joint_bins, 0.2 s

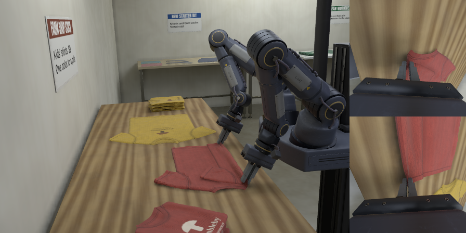R joints 25 47 13 149 -158 51 47, 325 -208 23, 47 0 -88, 88 0 47, 3. L joints 9 48 4 148 -158 50 58, 328 190 22, 47 0 -89, 89 0 47, 8. Torso joints 563. Base. Camera 679 1285 588, -9 -96 -27, -99 11 -5

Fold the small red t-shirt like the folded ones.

128 128 128 128 128 128 128 52 128 128 128 128 128 128 128 56 128 128 128 128
